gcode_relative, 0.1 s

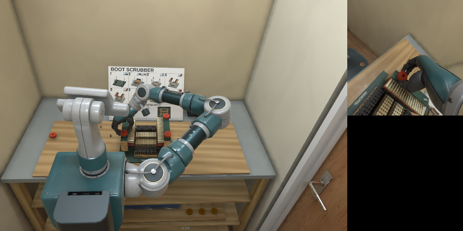R 443 -41 167, -1 0 -100, -18 98 0, 22, tips 15 30 124, 24 68 125, 6 65 125, -10 43 56, -22 42 51. Base. Camera -424 -153 996, 76 -9 -64, -6 -100 7

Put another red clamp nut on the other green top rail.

G91 G1 X0.0 Y-0.1 Z-1.0 A0.0 B0.0 C0.0 S6.3
